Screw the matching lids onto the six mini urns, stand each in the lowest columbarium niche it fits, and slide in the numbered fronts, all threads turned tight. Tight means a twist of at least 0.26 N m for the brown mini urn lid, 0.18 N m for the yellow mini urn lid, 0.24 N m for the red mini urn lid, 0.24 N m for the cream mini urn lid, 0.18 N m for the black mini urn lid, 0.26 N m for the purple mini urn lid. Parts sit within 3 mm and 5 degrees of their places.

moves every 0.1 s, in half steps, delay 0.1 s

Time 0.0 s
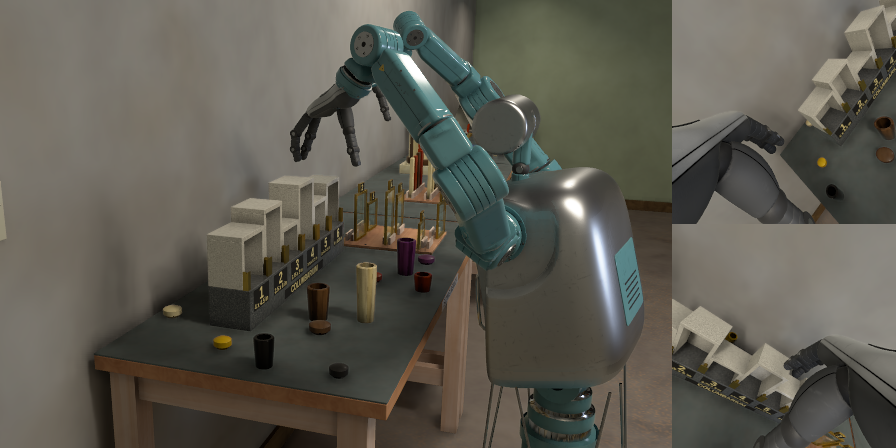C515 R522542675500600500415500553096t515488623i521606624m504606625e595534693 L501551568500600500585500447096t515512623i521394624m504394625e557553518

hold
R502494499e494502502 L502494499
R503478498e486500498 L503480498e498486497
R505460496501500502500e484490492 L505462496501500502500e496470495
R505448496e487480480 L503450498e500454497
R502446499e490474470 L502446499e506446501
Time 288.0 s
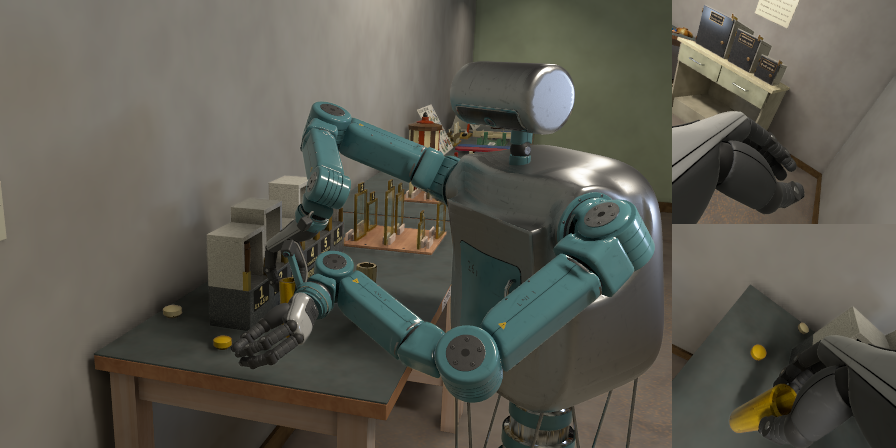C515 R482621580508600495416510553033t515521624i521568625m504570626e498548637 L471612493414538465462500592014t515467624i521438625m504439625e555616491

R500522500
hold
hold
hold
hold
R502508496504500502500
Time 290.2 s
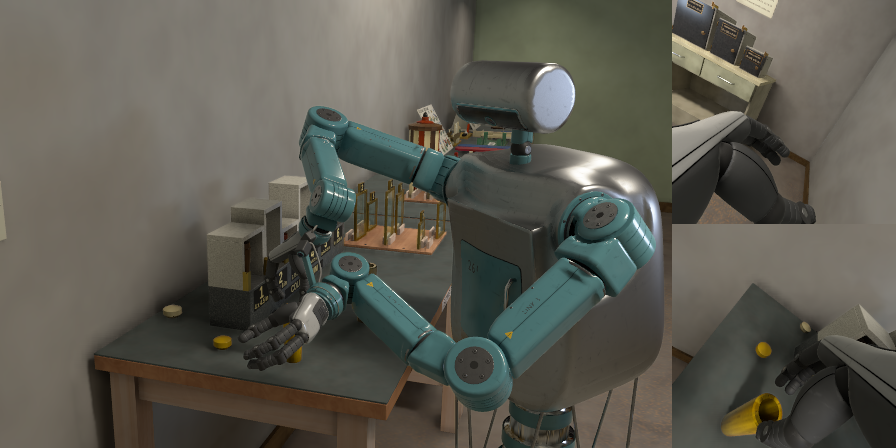C515 R482621579507600498417507555048t514514625i521577626m504578626e498548635 L473614501410538478477500597060t515491625i521415625m504415625e560621491

R452502539494532492500 L521518570500540500500e525518481
R451510538494536492500e502508519 L522518569500540500500
R450518531498538494500e497510502 L522516569500540500500
R454522522500538497500t500501500 L521516570500542500500
R459528516504538499500 L519516568500540500500
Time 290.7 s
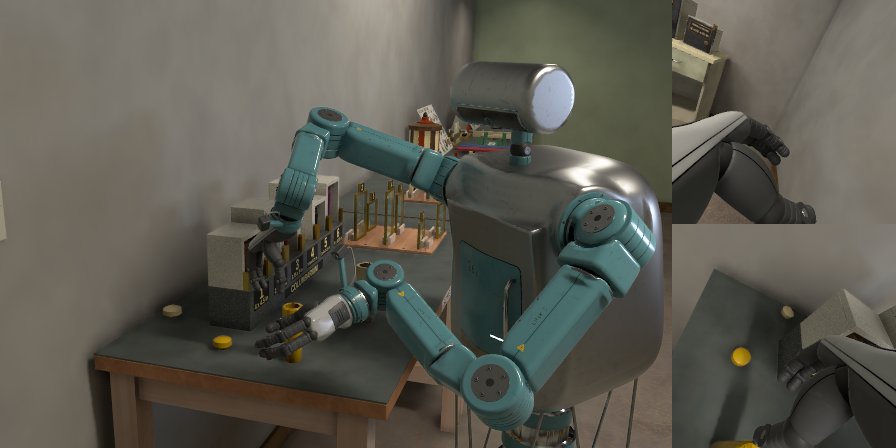C515 R469621588512599490439515578055t515511625i521582626m504582626e497551640 L479618523409538514516500599061t515491625i521415625m504415625e568626487

R461532512506538501500 L519518568501540502500
R462534509507538502500 L518518569500540500500e512504483
R464536505508538504500 L518516569500540500500e507500482
R465536504511538504500 L518516569500540500500e506498485
R466536501511538504500 L518516569502540499500e505498486
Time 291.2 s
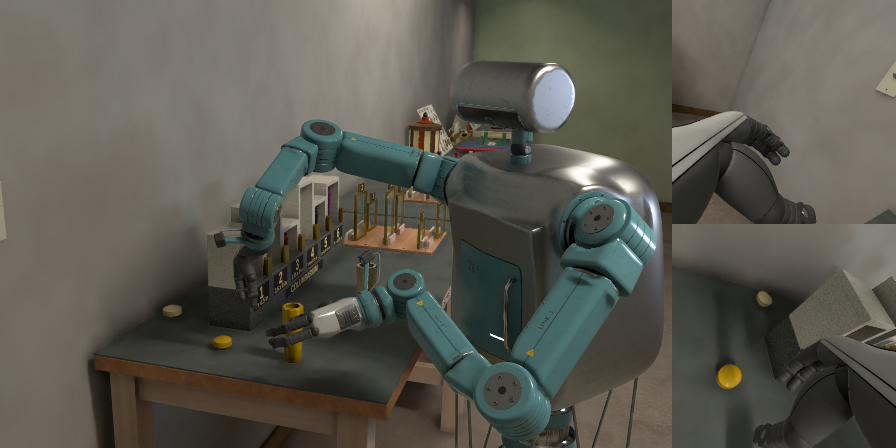C515 R459630591507599492470510595055t515512624i521582626m504582626e494558630 L484623543420538546550500587061t515491625i521415625m504415625e571628483

R466538501509538506500 L518516569502542499500e501494489
R465538504509538506500 L518516569500542500500e498494491
R465534504506536505500 L517516568500538500500e495492494
R466530506506532505500 L516516563500536500500e490490497
R474522505505524504500 L511510547500528500500e490492497
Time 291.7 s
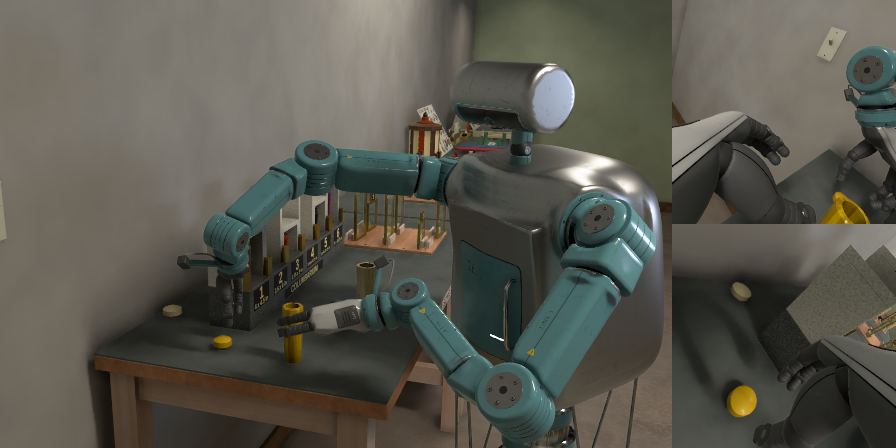C515 R449639592502600498504502600055t515512624i521582626m504582626e493568616 L489627562441538572577500563061t515491625i521415625m504415625e570626482

R482514503502516503500 L507506530500518500500e494494499
R491506502500508503500 L504502515e497496500
L501500504
R500502500500500500500
hold
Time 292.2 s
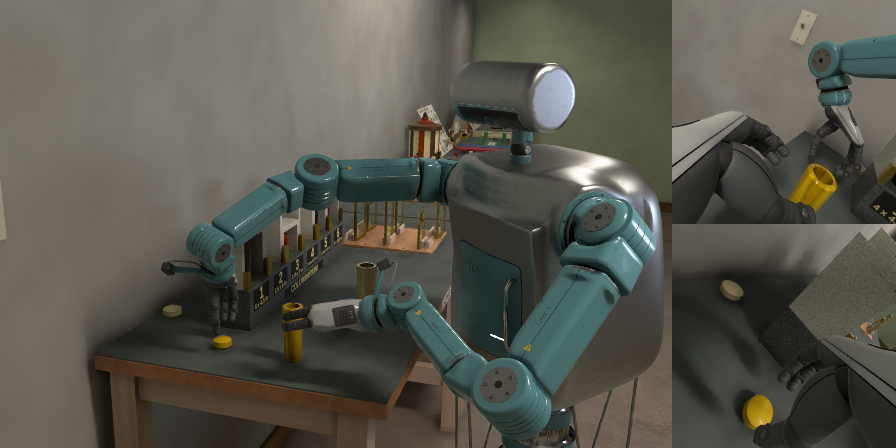C515 R446642592500600500514500599055t515512624i521582626m504582626e494572613 L491628568450538578584500554061t515491625i521415625m504415625e569625482

hold
R500508500t500504500i500495500m500496500 L493506510t500495500i500505500m500505500
R498518501t500505500i500497500m500498500 L486514521t501494500i500503500m500502500
R497532500t500502500m500498500 L480520533t500497500m500502500
R499540498t500503499i500497499m500498499 L476522538503500500500t500497500i500502500m500502500
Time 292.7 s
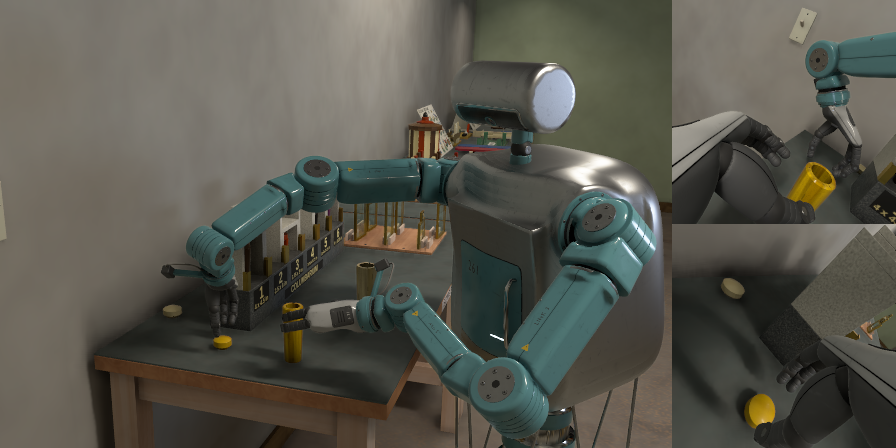C515 R446645593500600500514500599048t515516625i521579626m504579626e494574612 L488630571450538578584500554053t515487625i521419625m504418625e568626486

R502536499t500510499i500492499m500495499 L478518534t501490499i500507499m500504499e486504534
R500526500t500502500i500498500m500499500 L484514525500500500500t500498500i500502500m500501500
R498514501t500498500i500502500 L491506512t500502500i500499500
Rm500501500 L498502504m500499500
Ri500502500 L500500500
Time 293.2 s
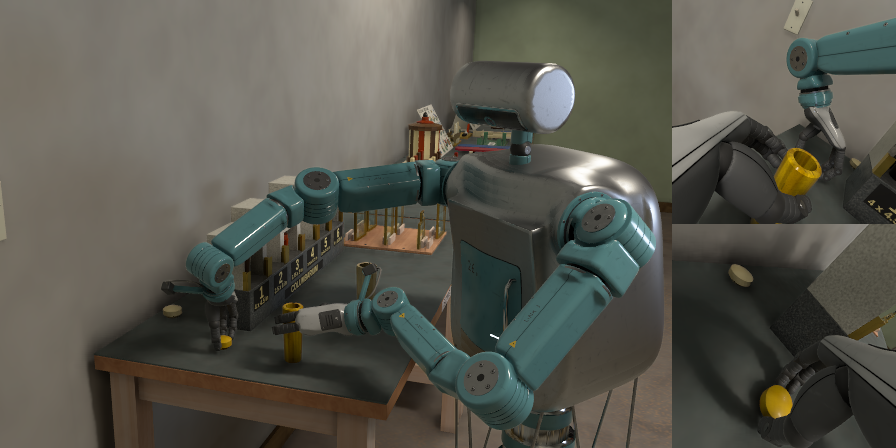C515 R446651592500600500514500599042t515519624i521575625m504577625e494578610 L484634578450537578584500554047t515483624i521422625m504420625e565627492

hold
Lt500501500
Rt500505500i500496500m500495500 Lt500495500i500505500m500505500
hold
R500500500500498500500i500495500 Lt500495500i500505500
Rt500503500i500496500m500496500 Lt500496500i500505500m500504500
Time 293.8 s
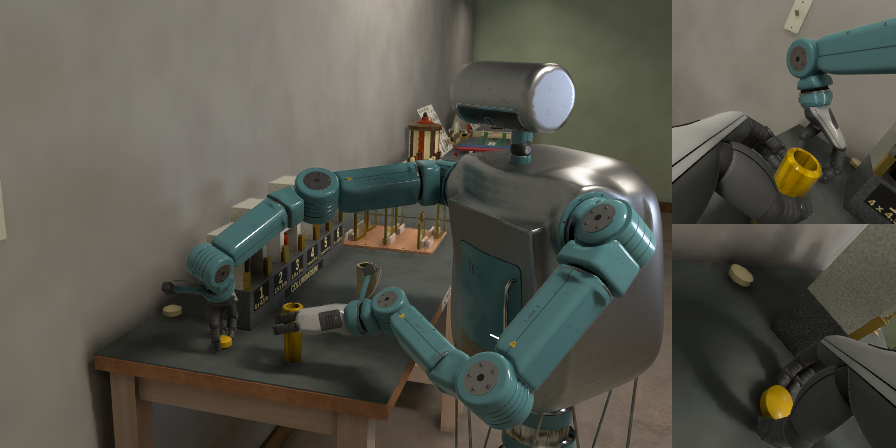C515 R446651592500600500514500599038t515521624i521574625m504573625e494578610 L484634578450537578584500554043t515482624i521424625m504424625e565627492

Rt500503500i500496500m500496500 Lt500496500i500504500m500504500
Ri500496500m500496500 Lt500496500i500505500m500504500
Rt500499500i500501500m500501500 Lt500501500i500499500m500504500
Rt500505499i500498499m500499499 Lm500504501
R500492500t500512498i500494499m500497499 Lt500495499i500503499m500499500
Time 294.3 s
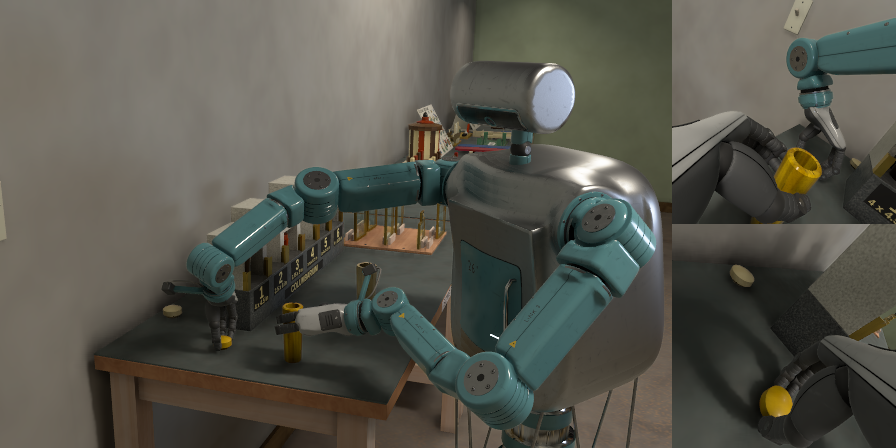C515 R446651592500600500513500599034t515522624i521571625m504570625e494578610 L484634578450537578584500554038t515482625i521427625m504429625e565627492

R500478500500502500500t501515497i499490498m500495499 L500498500t501487498i500507499m500501499
R502462499500498500500 L500496500t501482496i500511498m500503498
R503452498500488500500t501514497i499489498m501493499 L500494500t501483496i500511498m500505498
R506454498500478500500e497450525 L500494500
R509464498500468500500i500490498e496452528 L500492500
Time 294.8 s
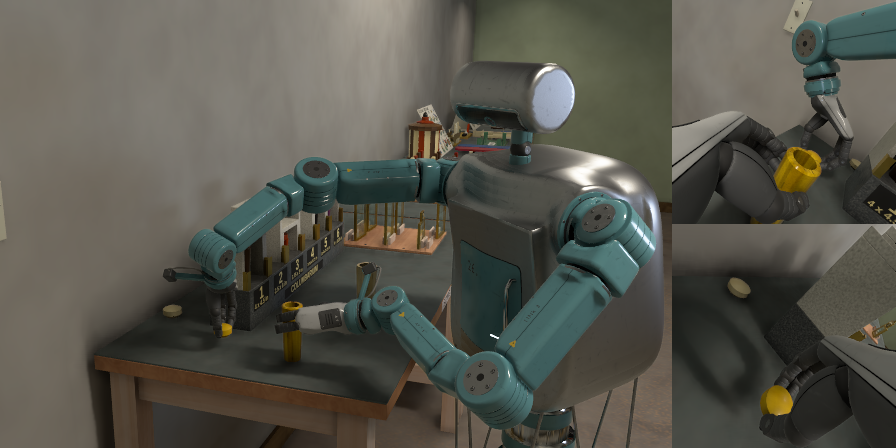C515 R446642592500600500505500600031t515523624i521569625m504569626e493570615 L484633578450537578584500554034t515478624i521428625m504429625e565627492

R509472498502464499500t501515497 L500490500i500511498
R508476497500462500500 L500490500
R508476497500460500500 L500490500500502500500
R510478497500460500500 L500490500
R510480497500462500500 L500492500
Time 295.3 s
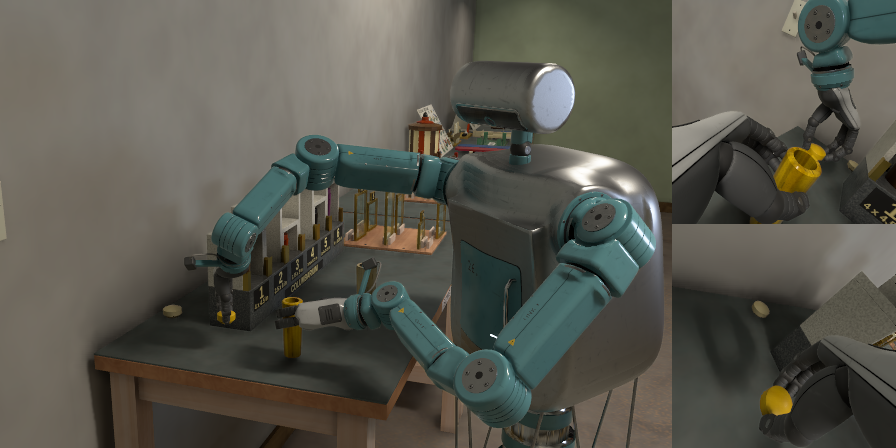C515 R449636591500600500470500596031t515523624i522569625m504569626e493561623 L484631578450537578584500554034t515478624i521428625m504429625e564626491

R509480496500462500500 L500496500500502500500
R509480496499462498500
R509480496499462498500 L500500500500504500500
R508480497500460500500e507476530 L500500500500504500500
R509482498500460500500e508476527 L499500498500504500500
